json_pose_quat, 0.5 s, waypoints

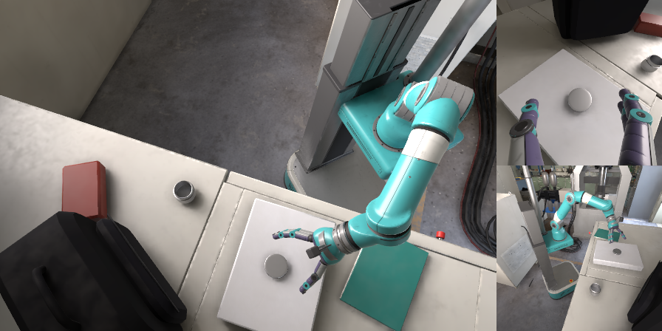R 283 -523 132, -11 -73 -67, -99 3 12, 106, tips 0 -64 122, 10 60 124, -10 61 124. Camera 332 -645 909, -35 16 -92, 43 90 -1
{"arm": {"position": [0.283, -0.523, 0.132], "rotation": [0.327, 0.652, -0.641, 0.240], "gripper": 0.106, "thumb": [0.000, -0.064, 0.122], "index": [0.010, 0.060, 0.124], "middle": [-0.010, 0.061, 0.124]}}

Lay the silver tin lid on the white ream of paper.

{"arm": {"position": [0.285, -0.509, 0.149], "rotation": [0.327, 0.652, -0.641, 0.238], "thumb": [0.000, -0.063, 0.122], "index": [0.010, 0.062, 0.123], "middle": [-0.010, 0.063, 0.123]}}
